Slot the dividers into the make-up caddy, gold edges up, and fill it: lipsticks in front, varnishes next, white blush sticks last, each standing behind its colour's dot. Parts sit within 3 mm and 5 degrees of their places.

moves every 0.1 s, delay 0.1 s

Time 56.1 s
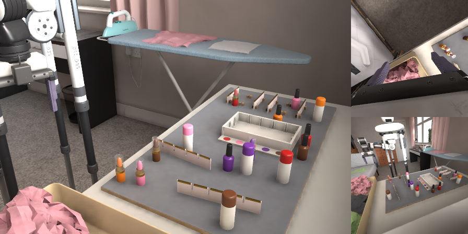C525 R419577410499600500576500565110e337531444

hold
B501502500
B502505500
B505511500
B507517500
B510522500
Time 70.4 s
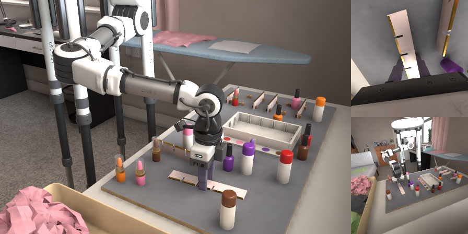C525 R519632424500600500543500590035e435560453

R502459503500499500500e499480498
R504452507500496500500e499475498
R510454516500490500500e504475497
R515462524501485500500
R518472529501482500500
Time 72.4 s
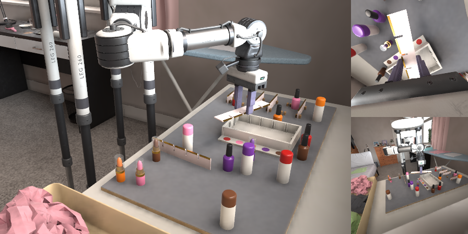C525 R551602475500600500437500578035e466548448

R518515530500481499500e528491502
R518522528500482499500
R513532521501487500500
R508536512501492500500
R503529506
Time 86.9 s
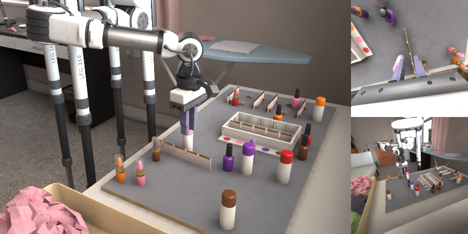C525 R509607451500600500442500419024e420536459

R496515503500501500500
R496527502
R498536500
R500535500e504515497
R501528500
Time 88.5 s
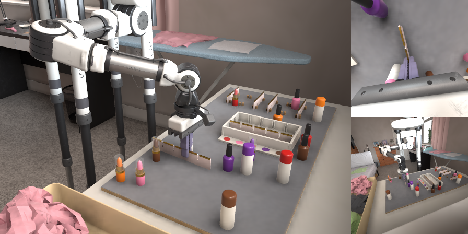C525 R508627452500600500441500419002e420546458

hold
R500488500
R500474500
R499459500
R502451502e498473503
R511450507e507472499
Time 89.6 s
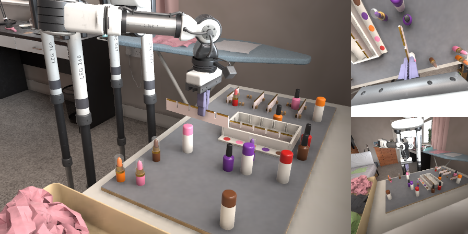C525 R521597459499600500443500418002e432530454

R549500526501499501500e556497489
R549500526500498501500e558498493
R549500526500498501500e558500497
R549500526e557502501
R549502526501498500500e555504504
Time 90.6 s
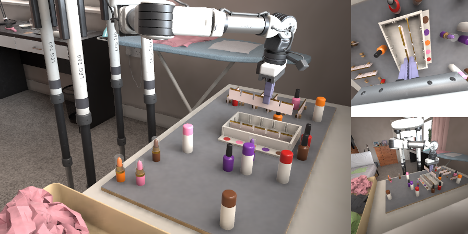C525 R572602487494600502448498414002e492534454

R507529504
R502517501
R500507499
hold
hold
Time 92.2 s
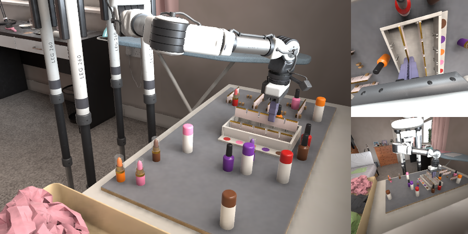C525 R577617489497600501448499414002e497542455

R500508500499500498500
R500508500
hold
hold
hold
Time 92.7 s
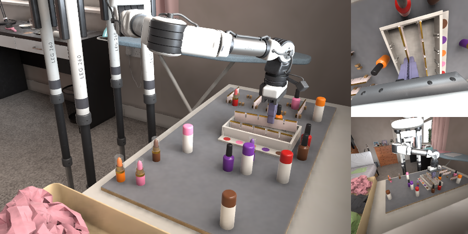C525 R577619489500600499448499414002e495543455

R500497499502500504500
R500491500503500506500
R500487501504499507500e509494504
R499486502504499506500e506492503
R499491501
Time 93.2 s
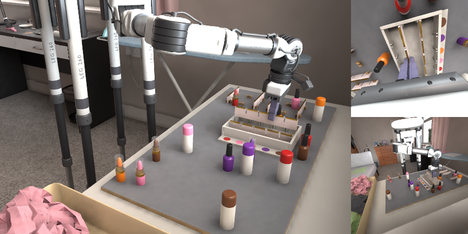C525 R577615489492600504449499414002e498542456

hold
hold
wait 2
R500506500500500501500
R500511501
R500511501
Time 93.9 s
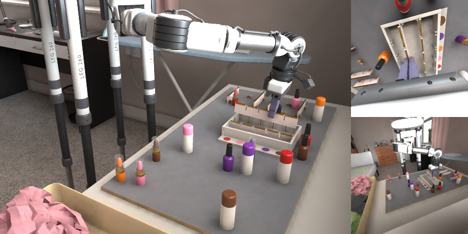C525 R576615489489599505449499414002e499541456

R500508500
R501505499
R502503499
R502502499499500499500
R501503500499500497500
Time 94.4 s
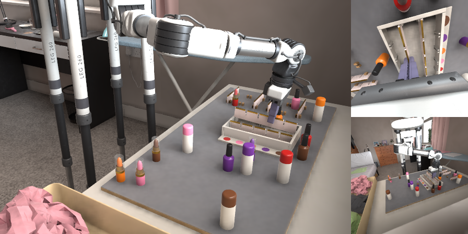C525 R577619489489599505449499414002e500544457

R500505500498500496500
R499507500498500496500
hold
hold
R500502500
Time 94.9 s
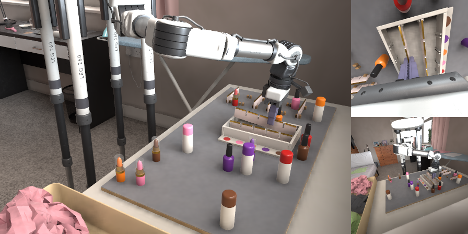C525 R577620489492600504449499414003e498544456

hold
R500501500
R500498500499500498500
R500493500498500498500
R500490500
R499489500e499491500
R500489500500500499500e499491500
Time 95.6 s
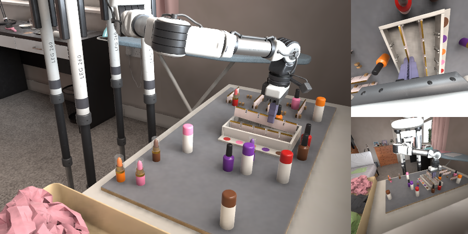C525 R577618489494600502449499414002e498543456

R500490500
R500494500
hold
hold
hold
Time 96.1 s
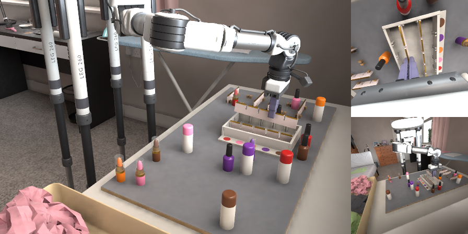C525 R577614489495600502449499414002e497540455

hold
R500503500
R501506499
R501507499
R501507499499501499500
R501505499
R502502499
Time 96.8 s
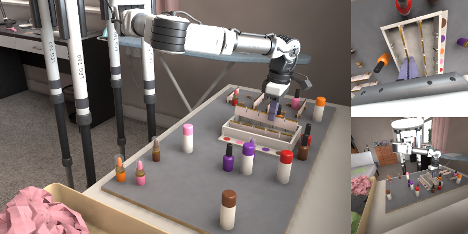C525 R577617489496600501448499414002e497542455

R501502499499500499500
R500504499499500498500
R500505500498500497500
R499506500498500497500
hold
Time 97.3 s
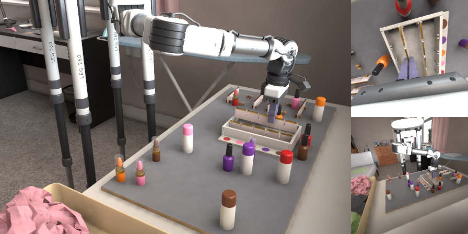C525 R577619489499600500448499414002e496542455

hold
hold
R500509500
R499517500e503507501
R499516500e503506501
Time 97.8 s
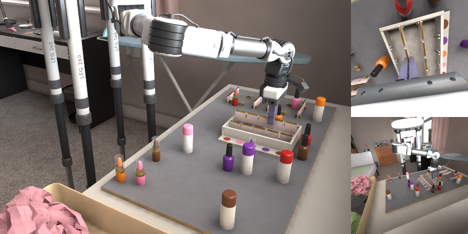C525 R577621489500600499448499414002e496544455

R500508499500500500511e500503500
Re500502500
R500501499
hold
hold
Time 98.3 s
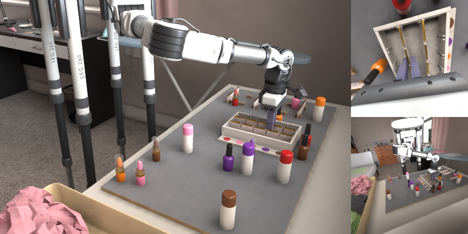C525 R577625489500600499448499414013e496546455

hold
hold
hold
R500500501
hold
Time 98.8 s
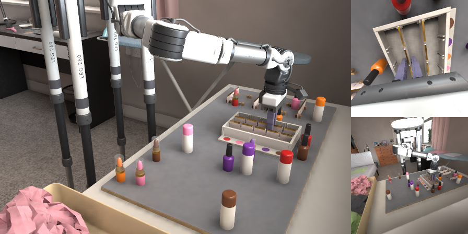C525 R577625489500600499448499414013e496546455

hold
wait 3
R500488500
R500474501
R499460506500503500500e497476500
R497454512500507500511e500473502
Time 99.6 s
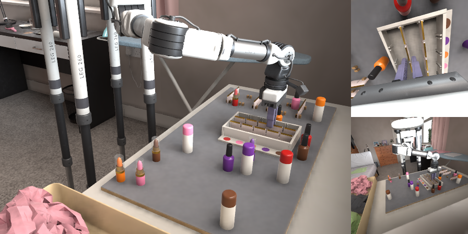C525 R577620489500600499448499414013e496543455

R495461522500512500500e501476503
R493473530500517500500
R492485535500519500500
R492492536501519501500
R492497535501519501500e512495506
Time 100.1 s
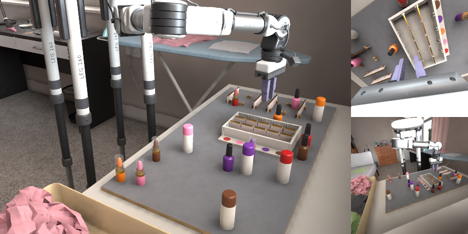C525 R574603502501600498429499429024e497532457

R492498534501520500500e512493507
R491500535500520500500e514494508
R492500535500519501500e515496508
R492500535501519501500e517497510
R492500535501519500500e516496510
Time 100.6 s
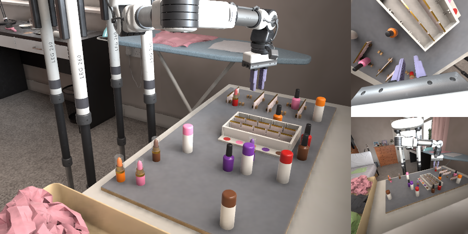C525 R570602520500600499409499458024e504529461

R492500535500519500500e517495511
R492500534500520500500e518495513
R492500535501520500500e518495514
R492500535501519500500
R492501535500519500500
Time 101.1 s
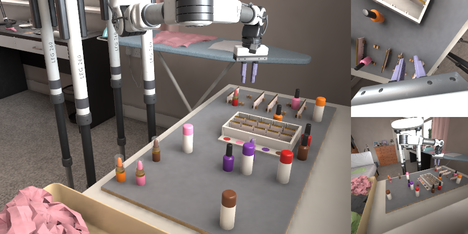C525 R565602539500600499400500493024e513527467

R492502534500520500500
R492503534501520500500
R492505534501519500500e521499521
R492511535500519501500e523500523
R492518534500519500500e523504524
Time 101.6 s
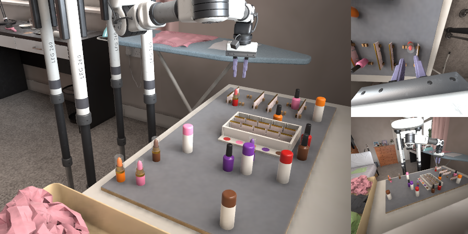C525 R561603557500600500404500529024e524526477

R494528527501515500500e520512520
R496534518501510500500
R498528509500505500500
R499517503500502500500
hold
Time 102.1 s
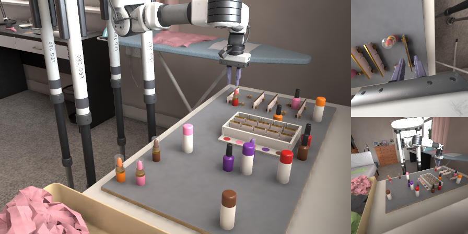C525 R558617570500600500413500550024e534532487

R500502500
R500500500
hold
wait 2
R503505499
R505511499
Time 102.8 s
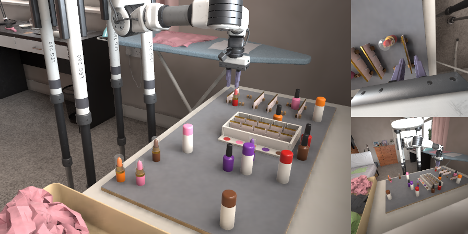C525 R558619570500600500414500551024e534533487

R504517500
R501518500e503508503
R500514500
R500508500
hold
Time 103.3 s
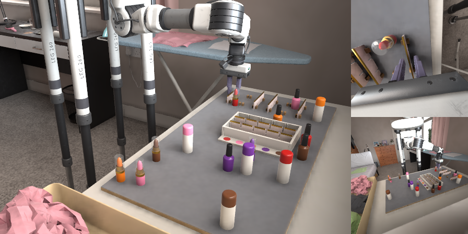C525 R559626570500600500414500551024e536537488

R500501500
R500500500500500500476
hold
hold
hold
hold
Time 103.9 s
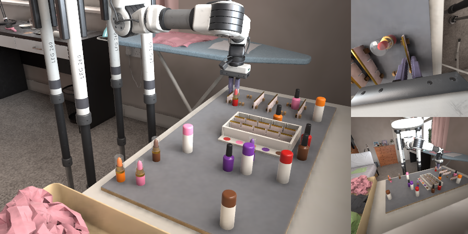C525 R559627570500600500414500551005e536538488

hold
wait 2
R500488500
R500474499
R500459498e492475494
R499451494e488472491
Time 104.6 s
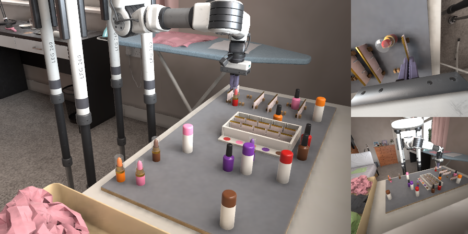C525 R559622570500600500414500551002e535535487

R499453481e479474481
R498462466501500500500e468480469
R498476453502501499500e459487462
R498488447e457495463
R497496445501500499500e454500464
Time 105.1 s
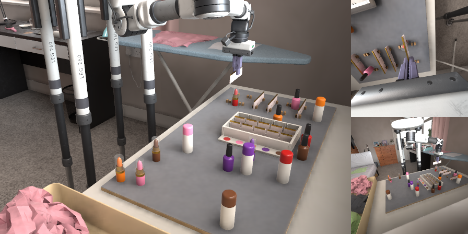C525 R559600556501600502414500551002e521523475

R497499445502500499500e453503468
R497500444e452504471
R497500444501500499500e453505476
R498500444501500499500e455507480
R498501444501500499500e456507483
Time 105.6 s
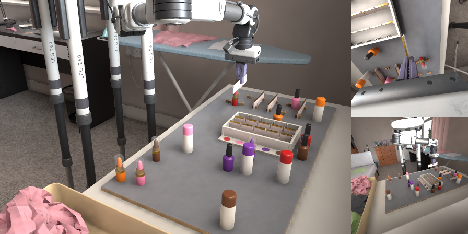C525 R557599529502600505414500551002e496525458

R498506445501500499500e460507487
R497513448501500499500e466512490
R498524460e476515492
R499531473501501500500e488518495
R499527488e496514497
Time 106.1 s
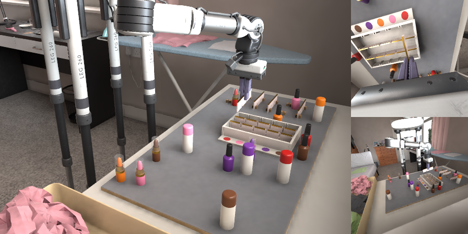C525 R556603501504600507414500551002e477531451

R500516496
R500507500
hold
hold
hold
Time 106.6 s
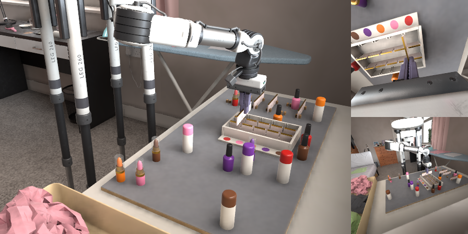C525 R556613496504600508414499552002e476535450

hold
R500504500500500499500
R501509500
R501510500
R500508500
R499504499
R499502498499500500500
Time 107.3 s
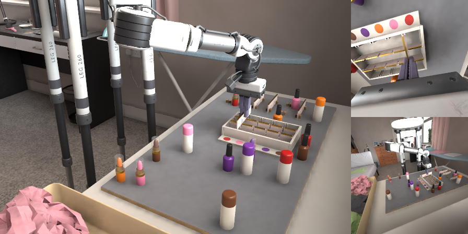C525 R556617496505600508414500552002e476538450

R499502499497500501500
R500504500496500503500
R500506501495500504500
R501507501495500503500
hold
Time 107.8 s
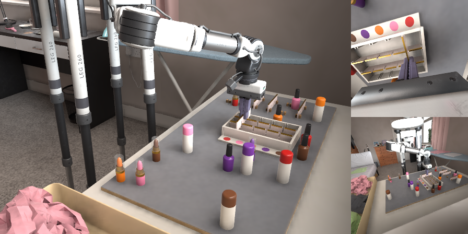C525 R556618496501600503414500552002e480537450

hold
R500500500500500500500
R500500500
R500501500
R500509500
R500516500e503507500
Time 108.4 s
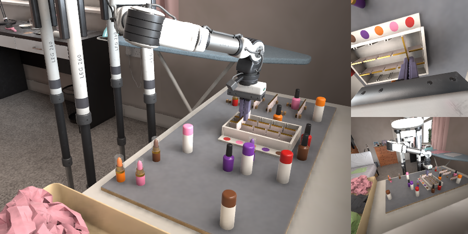C525 R556620496500600500414500551002e482537451

R500515500e504505501
R500508500500500500511
hold
hold
hold
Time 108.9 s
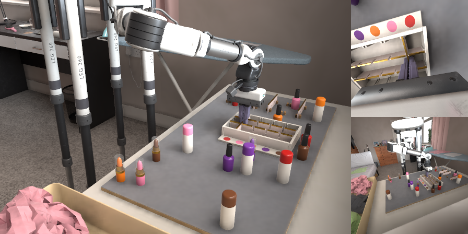C525 R556625496500600500414500552006e483539451

hold
hold
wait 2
R500489501
R501475501
R503462504
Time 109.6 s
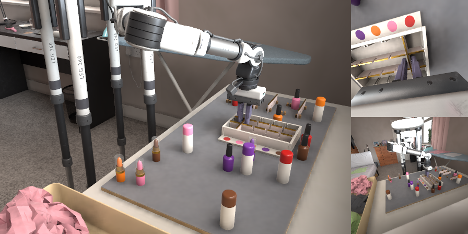C525 R556622496500600500414500551013e482538451

R507457510500500500511e506477505
R517466523e523481509
R527479536e539490513
R532491542e547498517
R533497544e548501520
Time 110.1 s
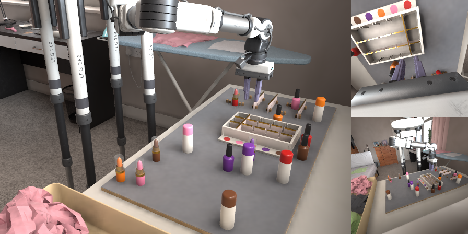C525 R565605508500600500414500551024e490529454

R533499545500499500500e549503524
R533500545e548505527
R533501544e544504529
R532502543e542504532
R532505543e539507533
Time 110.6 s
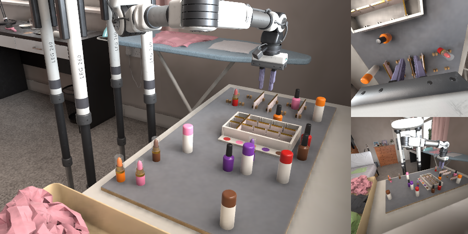C525 R581605529500600500414500551024e516531468

R531512542e536513533
R524523532e528516528
R516530521
R508525509
R502516502
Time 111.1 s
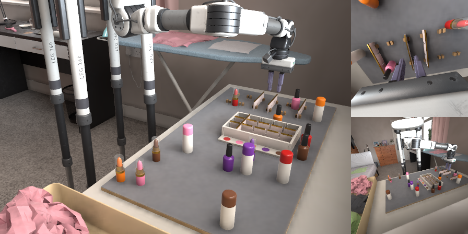C525 R595616549499600500414500551024e533538484

R500507500
hold
hold
R499506499
R498512499
